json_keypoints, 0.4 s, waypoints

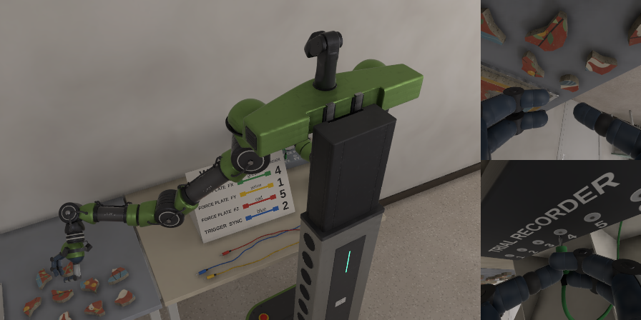R 509 -20 91, -55 50 -66, -68 -73 1, 0, tips 0 -7 128, 12 -2 128, -12 12 132. L 289 871 135, -14 60 -79, -93 -36 -11, 23, tips 0 21 130, 12 -19 131, -12 -19 131. Base. Camera -890 757 1487, 68 -35 -65, -48 -88 -3
{"right": {"points": [575.4, -80.0, 170.5, 515.9, -12.3, 90.7, 502.3, -26.9, 90.9], "thumb": [0.0, -6.9, 128.0], "index": [11.5, -1.8, 128.3], "middle": [-11.5, 11.7, 132.1]}, "left": {"points": [306.2, 799.0, 229.4, 269.2, 863.4, 132.7, 308.6, 878.8, 137.3], "thumb": [0.0, 20.5, 129.8], "index": [11.5, -19.0, 131.0], "middle": [-11.5, -19.2, 131.1]}, "base": [0.0, 0.0, 0.000]}

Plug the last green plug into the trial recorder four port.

{"right": {"points": [575.3, -80.4, 162.4, 515.9, -12.7, 82.5, 502.3, -27.4, 82.7], "thumb": [0.0, 0.6, 123.3], "index": [11.5, -4.1, 126.7], "middle": [-11.5, 0.4, 125.8]}, "left": {"points": [306.0, 798.8, 229.6, 269.2, 863.1, 132.9, 308.4, 878.5, 137.4], "thumb": [0.0, 20.4, 129.9], "index": [11.5, -18.9, 131.1], "middle": [-11.5, -20.0, 130.8]}, "base": [-0.2, 0.0, 0.000]}
